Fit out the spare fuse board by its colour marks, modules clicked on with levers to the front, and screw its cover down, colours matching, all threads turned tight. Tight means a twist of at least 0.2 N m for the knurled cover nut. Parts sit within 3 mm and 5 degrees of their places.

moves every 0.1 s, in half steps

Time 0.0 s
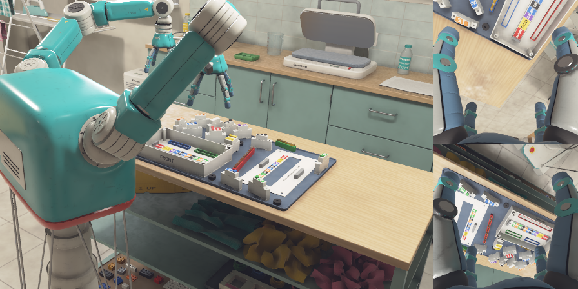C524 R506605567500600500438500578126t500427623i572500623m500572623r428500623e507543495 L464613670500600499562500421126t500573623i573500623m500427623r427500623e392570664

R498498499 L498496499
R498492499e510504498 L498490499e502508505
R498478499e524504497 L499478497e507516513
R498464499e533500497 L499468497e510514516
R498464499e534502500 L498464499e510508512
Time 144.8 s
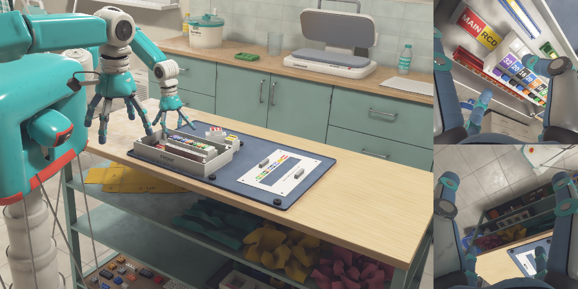C524 R455598490500600500526500596126t500427623i572500623m500572623r428500623e403546439 L473664649512599493557499582055t500534623i593500612m500466623r404500609e414577690

Lt500483502i488500509m500500504r517500512
Lt500466499i457500520m500510506r547500523
Lt500452490i434500519m500515506r566500520
Lt500457485m500516504r563500511
Li463500503
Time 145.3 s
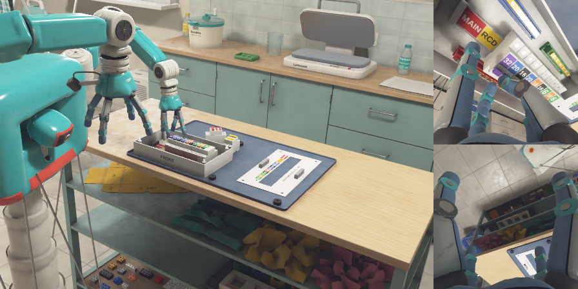C524 R455598490500600500526500596126t500427623i572500623m500572623r428500623e403546439 L473664649512599493557499582001t500489619i541500632m500475631r461500633e414577690

Lt500487491r518500499
Lt500496497i495500499m500502499r505500498
Lt500501500i486500492m500514492r502500494
Lt500510506i490500479m500510479r503500481
Lt500513507i493500465m500505465r501500466
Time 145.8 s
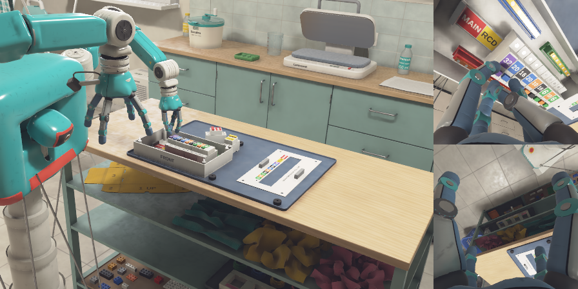C524 R455598490500600500526500596126t500427623i572500623m500572623r428500623e403546439 L473664649512599493557499582000t500483615i514500625m500480627r487500625e414577690

Lt500519509i504500466m500501466r494500466
Lt500514506i507500481m500502472r492500480
Lt500506502m500498489r495500492
Lt500503501i504500498m500497497r496500498
Li502500497m500499497r498500498
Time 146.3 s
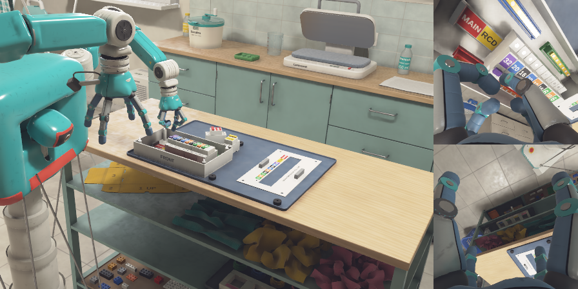C524 R455598490500600500526500596126t500427623i572500623m500572623r428500623e403546439 L473664649512599493557499582005t500498622i518500594m500480594r482500593e414577690

L501504503503500506500t500502501m500500497
L505516507512498520500
L507522508514498521500
L504522505508500511500
L499518502
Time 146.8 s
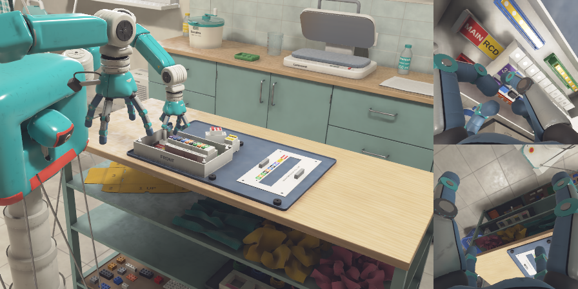C524 R455598490500600500526500596126t500427623i572500623m500572623r428500623e403546439 L474668651500600500556500583007t500500623i519500591m500480591r481500591e423579688

L497514501
L497516501
L499520502
L498522499
Lt500508505
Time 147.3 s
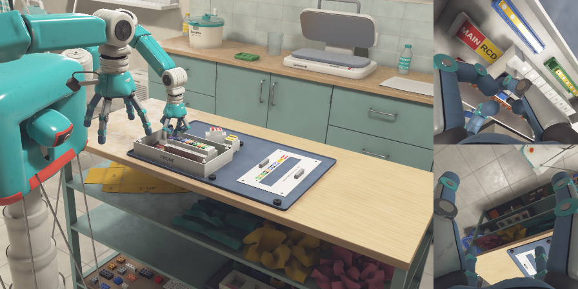C524 R455598490500600500526500596126t500427623i572500623m500572623r428500623e403546439 L475670651501600500556499583000t500493618i519500591m500480591r481500591e424579688

Lt500510507
Lt500512508
Lt500513509
Lt500514509
Lt500515510
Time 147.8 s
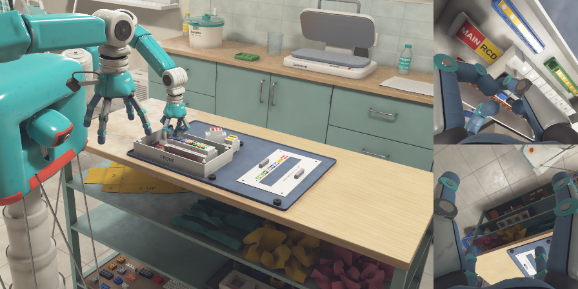C524 R454598490500600500526500596126t500427623i572500623m500572623r428500623e403546439 L475670651501600500556499583000t500493618i519500591m500480591r481500591e424579688

Lt500514509
L495520497t500516509
L495526497t500516509
L495530497t500517509
Lt500519510
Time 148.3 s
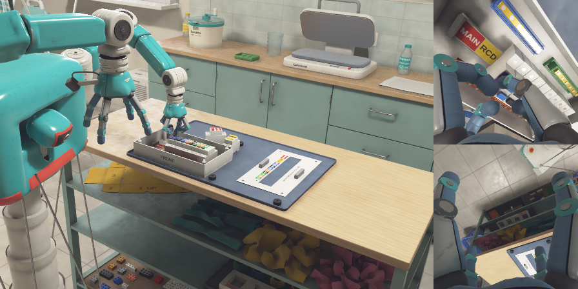C524 R454598490500600500526500596126t500427623i572500623m500572623r428500623e403546439 L475670652501600500556499583001t500495620i519500591m500480591r481500591e424579688

Lt500520510
Lt500521510
Lt500522510
Lt500522510
Lt500522510
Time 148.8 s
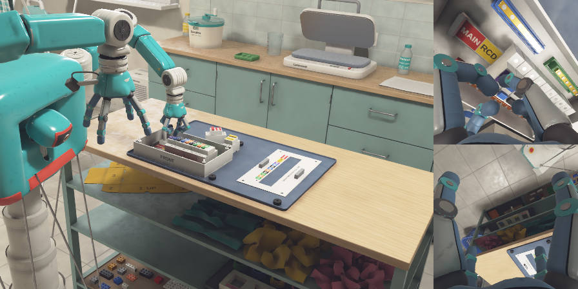C524 R454598490500600500526500596126t500427623i572500623m500572623r428500623e403546439 L474670651501600500556499583004t500497620i519500591m500480591r481500591e424579688

L496522495
L496512495t500522511
L496504498
L497498501t500521509
L500492504
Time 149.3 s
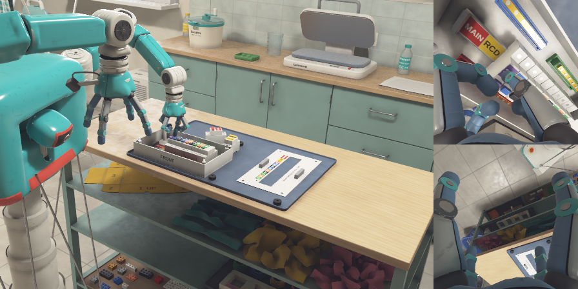C524 R455598489500600500526500596126t500427623i572500623m500572623r428500623e403546439 L474669650500600500556500583010t500503626i519500591m500480591r481500591e423579688

L500482504
L499476502t500512503
L498474499t500491497
L498480499t500485495
L500490500t500485494
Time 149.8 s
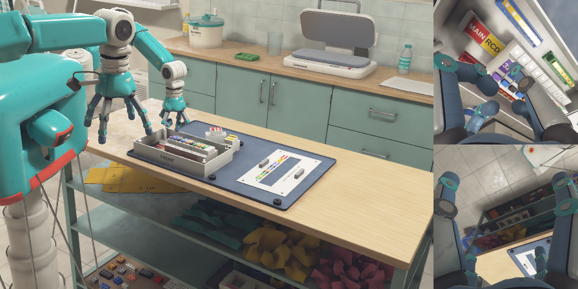C524 R455598490500600500526500596126t500427623i572500623m500572623r428500623e403546439 L474664651500600500556500583018t500512629i519500591m500480591r481500591e421578689

Lt500491496
Lt500494496
Lt500496497
Lt500501500i502500504m500500504r498500504
Lt500520506i514500520m500492518r486500520
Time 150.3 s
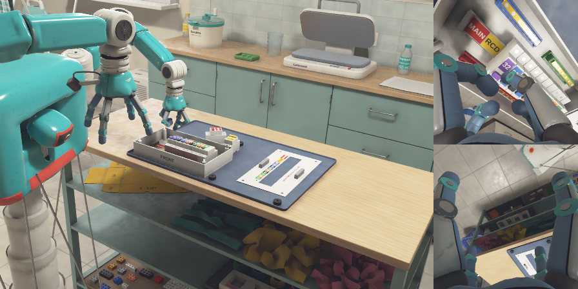C524 R455598490500600500526500596126t500427623i572500623m500572623r428500623e403546439 L474664651500600500556500583008t500501623i519500591m500480591r481500592e421578689

Lt500547507i542500531m500472531r458500530
Lt500559501i568500517m500458528r432500516
Lt500551494m500455515r442500503
Lt500532492i538500490r463500491
Li516500491m500485499r484500491
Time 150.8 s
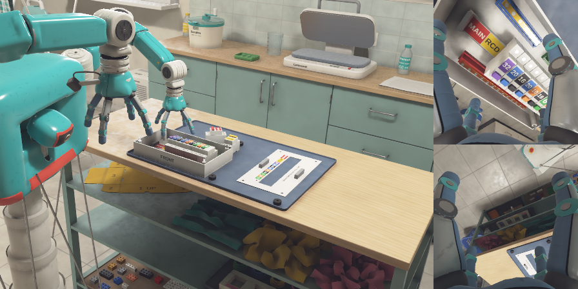C524 R455598490500600500526500596126t500427623i572500623m500572623r428500623e403546439 L474664651500600500556500583121t500567625i586500616m500433624r414500616e421578689

Lr493500495
Li506500495r494500495
L514496503499500502500t500491500m500509500
L542496506503498504500t500487500m500512500
L574498509504498505500t500488500m500511500r498500499
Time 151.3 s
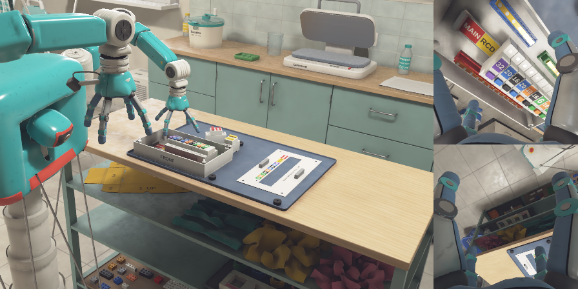C524 R455598490500600500526500596126t500427623i572500623m500572623r428500623e403546439 L478663651499600501556500583116t500565624i595500609m500435624r405500609e424579688

L599500513505498507500t500491499m500510499e586508464
L613502513506496510500t500494500m500510500
L617502513507496508500t500495500m500511500
L612506515507496508500t500495500m500511500
L609506516507496508500t500494500m500511500
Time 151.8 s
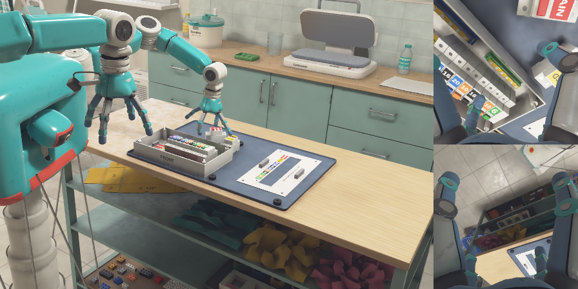C524 R455598490500600500526500596126t500427623i572500623m500572623r428500623e403546439 L508665655490599506553501585090t500554623i596500608m500450623r403500608e450583674

L599504513505496507500t500493500m500511500
L578502511504498505500t500492500m500511500
L550500508504498502500t500492500m500505500
L520498506t500492500m500505500
Lt500490500
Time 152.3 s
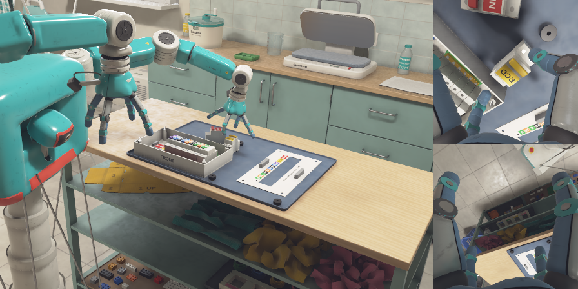C524 R455598490500600500526500596126t500427623i572500623m500572623r428500623e403546439 L525667657484598508551501586067t500543623i596500608m500462624r404500608e464592660

Lt500491498i499500501m500516496r501500501
Lt500498500i501500500m500502500r501500500
Lt500499500m500499500
L499500502t500500501r499500499
L497516501r498500498
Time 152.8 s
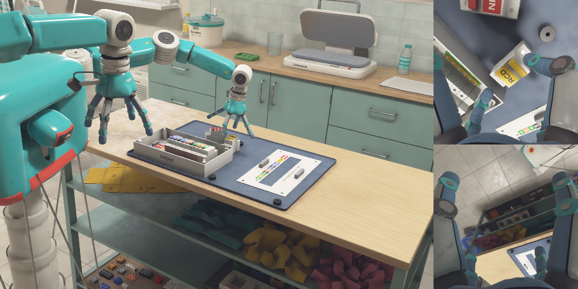C524 R455598490500600500526500596126t500427623i572500623m500572623r428500623e403546439 L525667657485598509551500586056t500536623i597500608m500466623r407500611e464592660

L497532501t500497500m500501500
L497538501t500495499i499500501m500508499r498500498
L500532500501500498500t500498500m500502500
L498518499t500492498i498500502m500510497r498500498
Lt500501500i499500500m500497500
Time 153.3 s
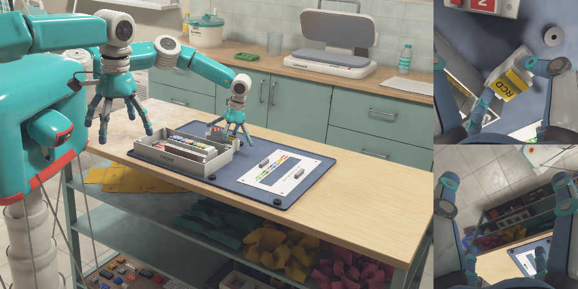C524 R455598490500600500526500596126t500427623i572500623m500572623r428500623e403546439 L525675657485599509551500586049t500532623i596500609m500470623r407500611e465596659

Lm500497501
Lt500499501i501500499m500497501r497500497
L499498502m500499501
hold
Lt500495500
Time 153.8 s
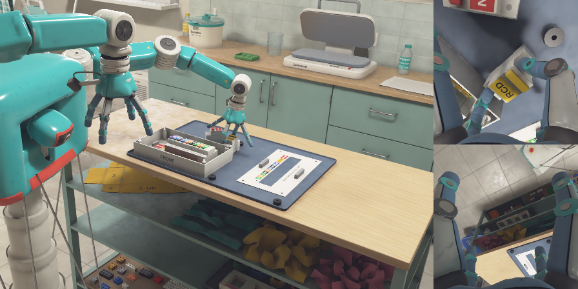C524 R455598490500600500526500596126t500427623i572500623m500572623r428500623e403546439 L525676657486599509551500586047t500528623i595500610m500468623r408500612e465596659

Lt500495500
Lt500497500m500501500
Lt500486494i500500499m500522492r497500498
L498496499t500473484i498500502m500541476r499500500
Lt500464472i495500504m500550457r502500502
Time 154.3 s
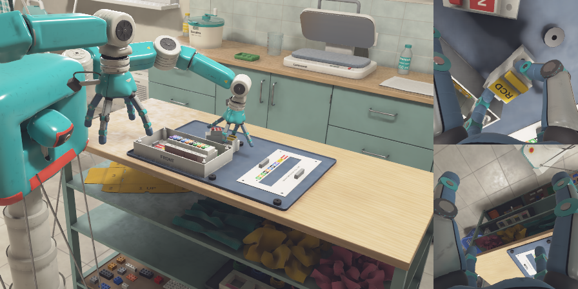C524 R455598490500600500526500596126t500427623i572500623m500572623r428500623e403546439 L525676657485599509551500586039t500524622i593500612m500472623r407500611e465596659

Li495500504m500548459r506500504
Lt500464472i494500504m500549457r506500505
Lt500465474i495500504r505500504
Li495500504r506500504
Li495500503r504500503
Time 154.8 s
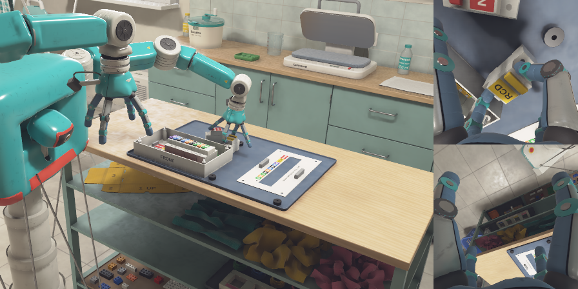C524 R455598490500600500526500596126t500427623i572500623m500572623r428500623e403546439 L525676657485599509551500586038t500522621i586500617m500471622r415500618e465596659

Li498500501r502500501
hold
L497494501
hold
hold
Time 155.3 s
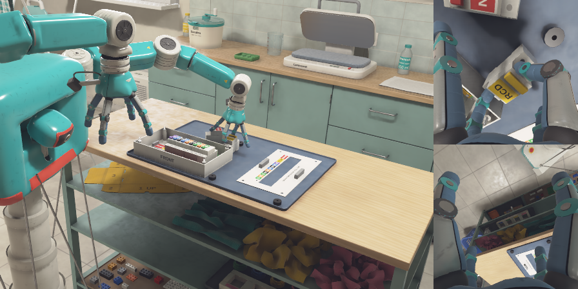C524 R455598490500600500526500596126t500427623i572500623m500572623r428500623e403546439 L525675657485599509551500586038t500522621i580500620m500471622r419500620e465596659

L498496499
hold
L498480499
L497450501
L491424500500506500500
L476410499500518500500
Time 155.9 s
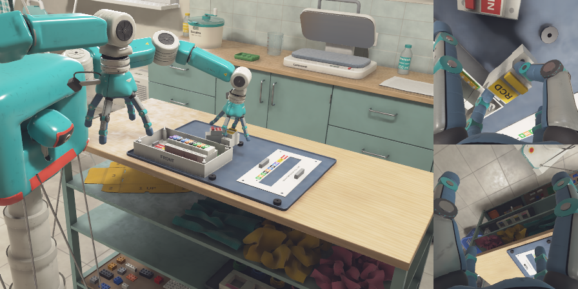C524 R455598490500600500526500596126t500427623i572500623m500572623r428500623e403546439 L524667657486599509553500585038t500522621i580500620m500471622r419500620e463591661

L463420497500538500500
L457450496499568502500
L453478496499588502500e457470539
L446492495500594500500e451474542
L440496494500594500500
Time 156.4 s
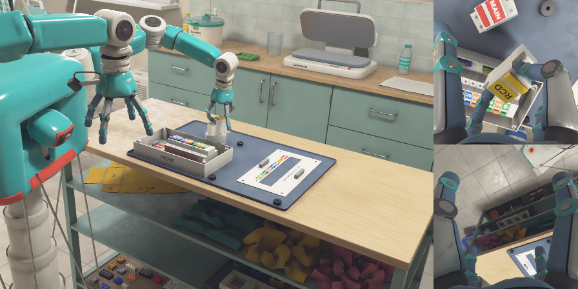C524 R455598490500600500526500596126t500427623i572500623m500572623r428500623e403546439 L513655656494598516593500536038t500522621i580500620m500471622r419500620e451580672

L437496495500594500500
L439498496499596502500
L439498496499596502500
L439498496500594500500
L437498496500594500500
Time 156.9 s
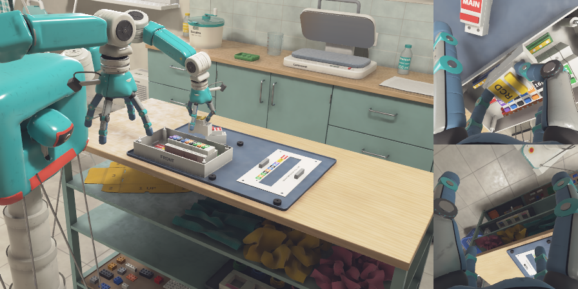C524 R455598490500600500526500596126t500427623i572500623m500572623r428500623e404546439 L497655655509598515586500448038t500522621i580500620m500471622r419500620e434578683

L437498496499596502500
L439496496499596502500
L441496496499596502500
L441498496500596500500e430500518
L441498496500594500500t500466475m500549456e431506516
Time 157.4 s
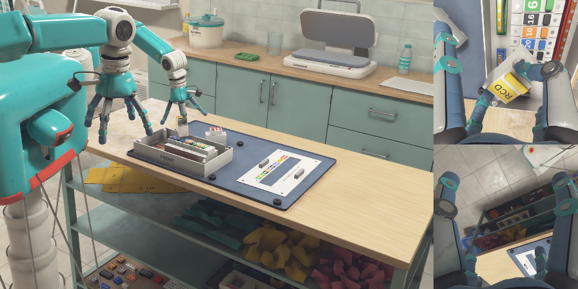C524 R455598490500600500526500596126t500427623i572500623m500572623r428500623e404546439 L481655653517598502511500401038t500522621i580500620m500471622r419500620e414577690

L442496495497594501500e435504512
L448498496499586502500
L458498498500568500500
L473496500500544500500
L488496498500520500500
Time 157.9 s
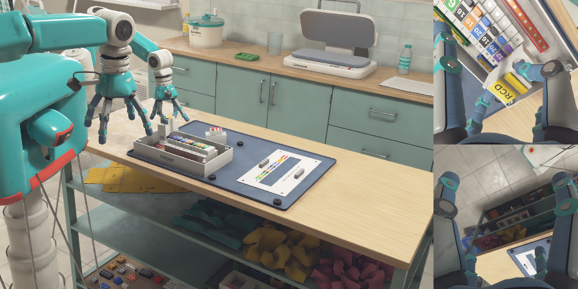C524 R455598490500600500526500596126t500427623i572500623m500572623r428500623e403546439 L469655652514598490446500416038t500522621i580500620m500472622r419500620e402577691

hold
hold
hold
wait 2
L499498502
hold
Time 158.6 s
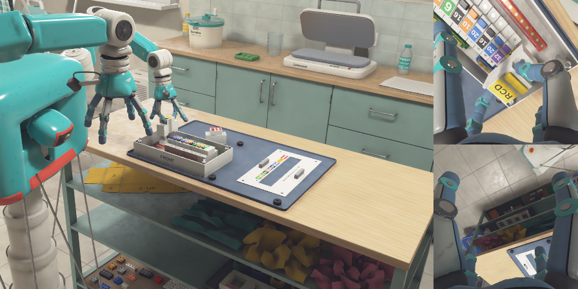C524 R455598490500600500526500596126t500427623i572500623m500572623r428500623e403546439 L468655652514598490444500417038t500522621i580500620m500472622r419500620e401577691

hold
hold
L497514496505502503500
L497534496509502505500
L500552496507500504500
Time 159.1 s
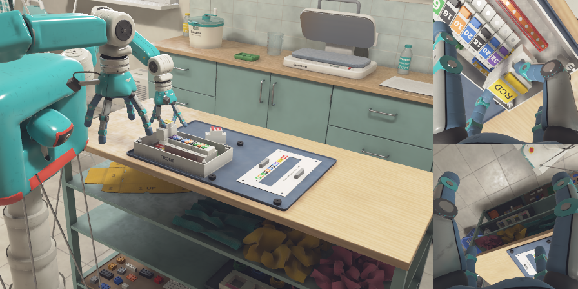C524 R455598490500600500526500596126t500427623i572500623m500572623r428500623e403546439 L468661652512599494443502418038t500522621i580500620m500472622r419500620e405577691

L502558496
L501548498500500500500
L500534500
L499524502
L499518502
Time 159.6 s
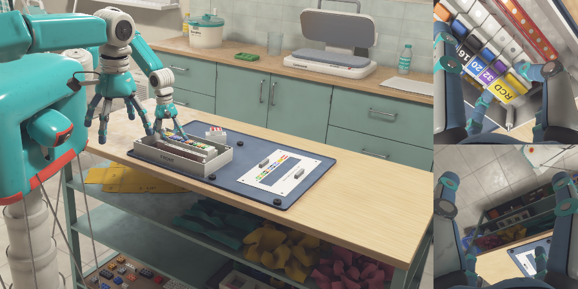C524 R455598490500600500526500596126t500427623i572500623m500572623r428500623e403546439 L469672651512599494443502418038t500522621i580500620m500472622r419500620e414578690

L499518502
L498524504
Lt500465474m500549458
hold
hold
L498508504
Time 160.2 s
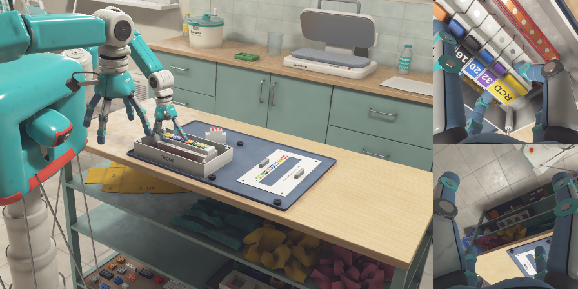C524 R454598490500600500526500596126t500427623i572500623m500572623r428500623e403546439 L469673651513599493443502418037t500522621i582500620m500472622r419500620e415578690

L499504502t500472482i502500499m500542472r497500498
L499500502t500489495i501500500m500517494r499500499
L499496502t500501500m500500501r499500500
L499496502t500502500i499500501m500498500
L499492502t500502500m500497500
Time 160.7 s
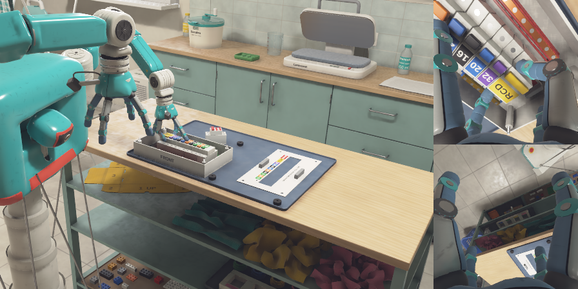C524 R455598490500600500526500596126t500427623i572500623m500572623r428500623e403546439 L469673651511599494443502418043t500526622i582500619m500470623r419500620e415578690

L506474505502494501500t500503500i499500500m500497500
L515456510501482503500t500505500i503500498m500496500r496500498
L533464519502454505500t500507501i506500496r491500494
L547482527503426511500i511500493r490500493
L558492532502412514500i514500490r493500495
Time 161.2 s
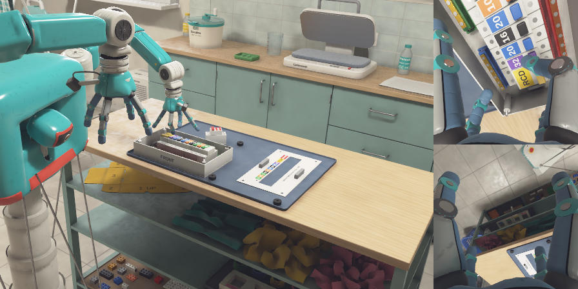C524 R455598490500600500526500596126t500427623i572500623m500572623r428500623e403546439 L477666656507600500482501402055t500534623i585500618m500466623r411500615e417578689

L561496534500410513500
L560498536500410513500r496500497
L558498537498410512500i505500495r496500497
L559498538494410511500e551506479
L561498538491410509500i503500497r497500497e550504477
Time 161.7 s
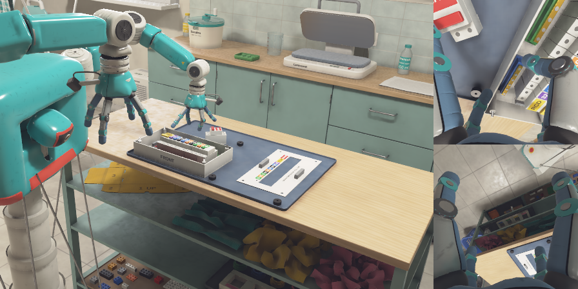C524 R455598490500600500526500596126t500427623i572500623m500572623r428500623e403546439 L494666666494600496563501422056t500535623i593500611m500465623r406500611e432580685

L562496537492410507500i502500498r497500497
L559498538490412506500i502500498r498500498
L557498538488412505500
L555498538487414502500i502500498
L545498530491432500500i504500496
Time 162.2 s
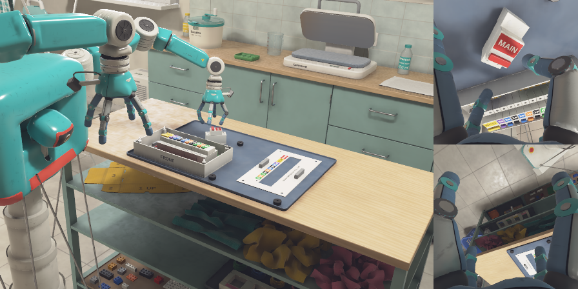C524 R455598490500600500526500596126t500427623i572500623m500572623r428500623e403546439 L510667676498598481600501494056t500535623i591500613m500465623r404500609e443584679

L532498521494452499500
L517496511496474498500
hold
hold
hold
L497518501
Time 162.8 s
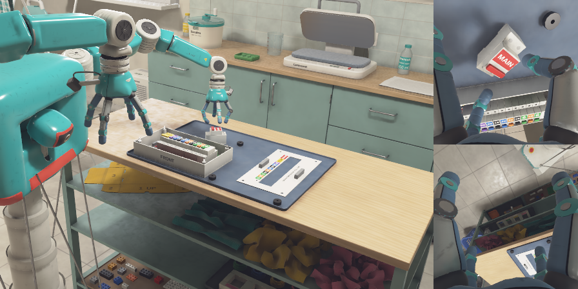C524 R455598490500600500526500596126t500427623i572500623m500572623r428500623e403546439 L513666678502598479599500510056t500535623i592500612m500465623r404500609e445586678

L497538501t500498500m500502500
L497540501t500494499i503500497m500510498r501500501
L497532501501500498500t500498500i504500496m500502500r499500500
L497518501t500492498i503500497m500512497r501500501
Lt500502501m500497501r500500499
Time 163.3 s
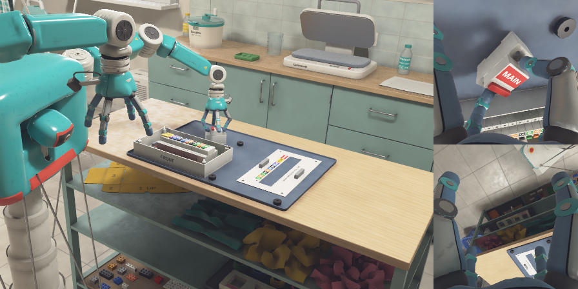C524 R455598490500600500526500596126t500427623i572500623m500572623r428500623e403546439 L513675678503598480599500510047t500531622i592500612m500470622r404500608e447590678

hold
Lt500496500i504500496m500507499
Lt500477490i502500498m500531485r499500500
Lt500464478i499500500m500546466r502500501
Lt500464474i497500502m500546459r504500503
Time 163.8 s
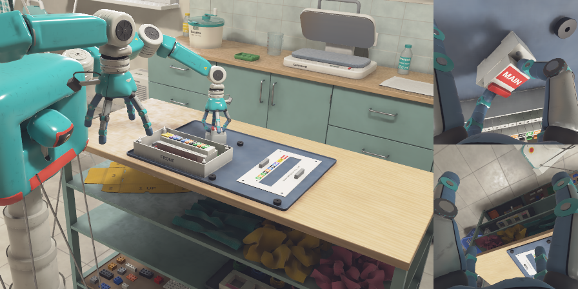C524 R455598490500600500526500596126t500427623i572500623m500572623r428500623e403546439 L513676678503598480599499510039t500526622i590500614m500475622r407500612e447590678

Lt500464474i497500502m500546459r505500504
Lt500465475i498500501r505500504
Lt500465476m500547459r506500504
Li501500499r505500504
Li502500499r505500503
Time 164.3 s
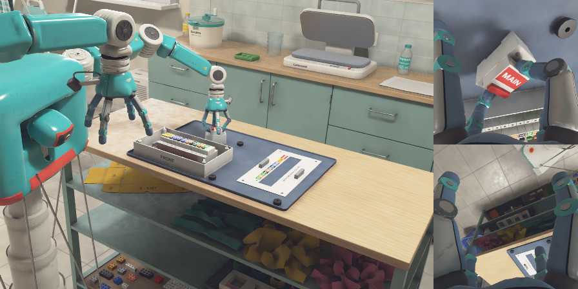C524 R455598490500600500526500596126t500427623i572500623m500572623r428500623e403546439 L513676678503598480599499510038t500525621i582500619m500474621r415500617e447590678

hold
hold
Lr503500501
L498494499
Lr503500502
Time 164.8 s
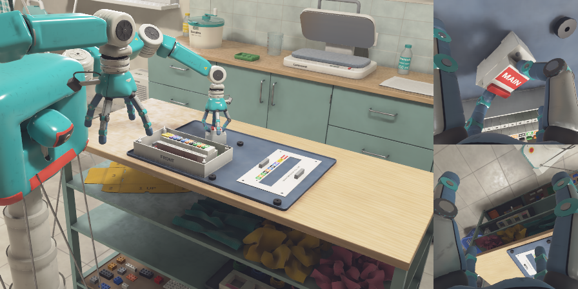C524 R455598490500600500526500596126t500427623i572500623m500572623r428500623e403546439 L513676678503598480599499510038t500525621i585500618m500474621r420500620e447590678

Lr504500502
hold
Lr501500501
L496480500r501500500
L488454496
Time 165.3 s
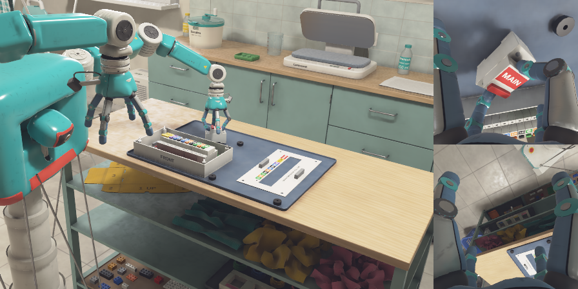C524 R455598490500600500526500596126t500427623i572500623m500572623r428500623e403546439 L512673678503598480599499510038t500525621i585500618m500474621r423500622e447589678

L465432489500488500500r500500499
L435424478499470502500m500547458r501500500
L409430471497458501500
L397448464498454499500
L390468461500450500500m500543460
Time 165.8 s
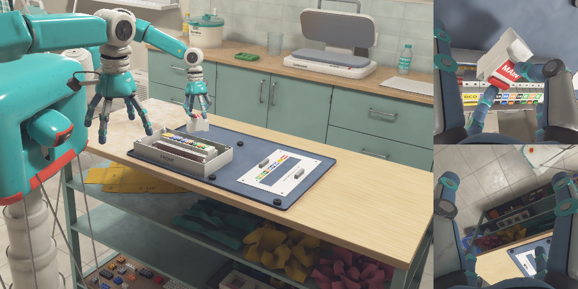C524 R455598490500600500526500596126t500427623i572500623m500572623r428500623e403546439 L492657671510598482591499542032t500523620i585500618m500478621r424500622e422578688

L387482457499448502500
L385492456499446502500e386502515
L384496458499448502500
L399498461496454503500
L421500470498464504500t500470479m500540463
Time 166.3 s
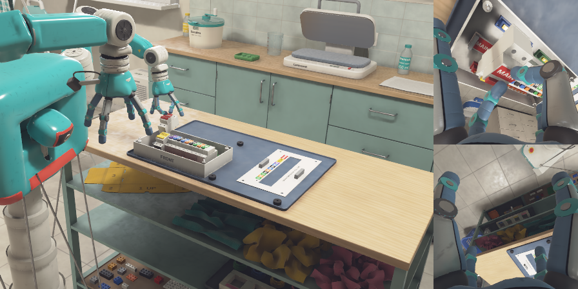C524 R455598490500600500526500596126t500427623i572500623m500572623r428500623e404546439 L465653662520597489562496579000t500511613i585500618m500504604r424500622e392577691

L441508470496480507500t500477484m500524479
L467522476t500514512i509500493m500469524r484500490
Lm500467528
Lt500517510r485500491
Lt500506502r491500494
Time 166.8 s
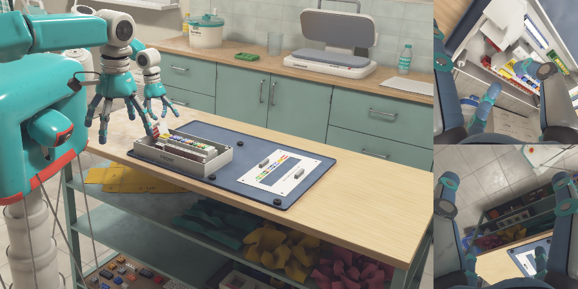C524 R455598490500600500526500596126t500427623i572500623m500572623r428500623e403546439 L459655658517598489557499582028t500522623i591500613m500481622r409500612e387577690

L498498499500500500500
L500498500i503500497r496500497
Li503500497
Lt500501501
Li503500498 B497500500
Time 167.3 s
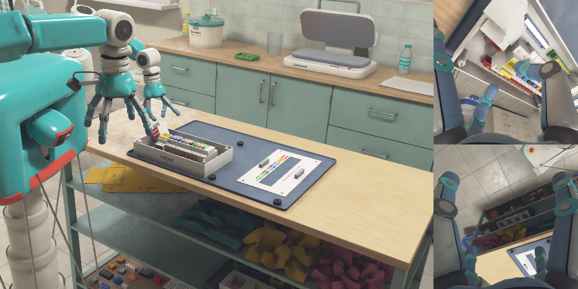C524 R455598490500600500526500596126t500427623i572500623m500572623r428500623e403546439 L459655658517598489557499582032t500523623i591500613m500477623r404500608e387577690

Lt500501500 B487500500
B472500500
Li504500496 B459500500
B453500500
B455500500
